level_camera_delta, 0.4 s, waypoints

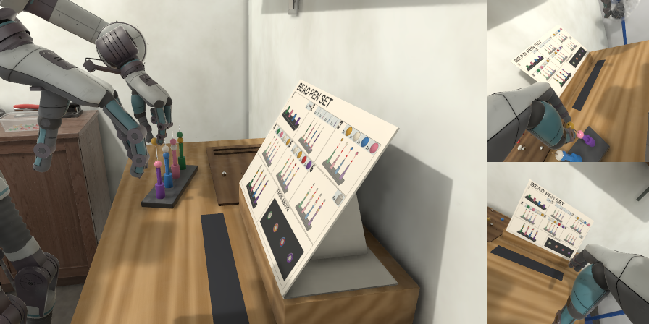R -225 194 499, 0 100 0, 100 0 -1, 119, tips 21 -14 152, 30 130 154, 6 130 155. L -234 289 918, 0 100 0, -89 0 46, 4, tips 21 -40 153, 24 -76 155, 9 -55 81. Base. Camera 482, 0 37 93, 100 1 0

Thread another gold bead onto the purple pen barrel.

R500500500t500500500i500500500 L501504501501500500496t501495499i501506499m500500500 B500500500
